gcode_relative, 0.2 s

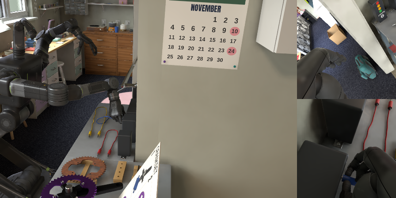R 669 -114 873, 41 30 -86, -4 -94 -34, 1, tips 16 35 106, 18 58 109, 6 45 63, -10 43 56, -22 42 51. L 313 394 1130, 0 0 -100, -100 0 0, 96, tips 15 12 123, 21 -106 124, 4 -106 125, -13 -107 122, -28 -104 102. Base. Camera 895 -1562 1578, -6 93 -36, 100 8 4

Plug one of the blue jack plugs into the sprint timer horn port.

T1 G91 G1 X0.0 Y0.0 Z0.0 A0.0 B0.0 C0.0 S0.0
T2 G91 G1 X0.3 Y0.0 Z-0.1
